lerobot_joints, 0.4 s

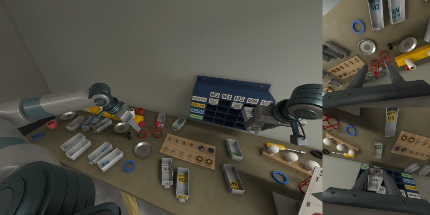R joints 114 22 -112 105 -106 55 -111, 697 -1 254, 53 23 -81, -39 92 0, 51. L joints 113 102 -108 138 75 -74 35, 428 488 170, 45 -3 -89, 5 100 -1, 64. Torso joints 735. Base. Head 38 34. Camera 124 58 629, 65 52 -56, 62 -78 0
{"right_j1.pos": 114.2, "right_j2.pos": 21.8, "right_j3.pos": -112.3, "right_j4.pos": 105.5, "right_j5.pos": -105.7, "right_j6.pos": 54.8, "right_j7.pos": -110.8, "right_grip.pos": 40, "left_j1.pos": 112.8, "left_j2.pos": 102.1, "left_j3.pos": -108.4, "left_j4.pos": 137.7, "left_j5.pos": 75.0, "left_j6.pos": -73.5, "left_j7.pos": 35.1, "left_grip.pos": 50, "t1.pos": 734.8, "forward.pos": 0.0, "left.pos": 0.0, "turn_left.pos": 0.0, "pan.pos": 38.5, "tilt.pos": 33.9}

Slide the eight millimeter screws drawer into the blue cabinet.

{"right_j1.pos": 113.6, "right_j2.pos": 21.0, "right_j3.pos": -112.2, "right_j4.pos": 102.8, "right_j5.pos": -105.6, "right_j6.pos": 54.3, "right_j7.pos": -112.0, "right_grip.pos": 31, "left_j1.pos": 112.3, "left_j2.pos": 121.9, "left_j3.pos": -105.2, "left_j4.pos": 131.4, "left_j5.pos": 77.1, "left_j6.pos": -72.7, "left_j7.pos": 14.1, "left_grip.pos": 50, "t1.pos": 735.6, "forward.pos": 0.0, "left.pos": 0.0, "turn_left.pos": 0.0, "pan.pos": 38.5, "tilt.pos": 33.9}
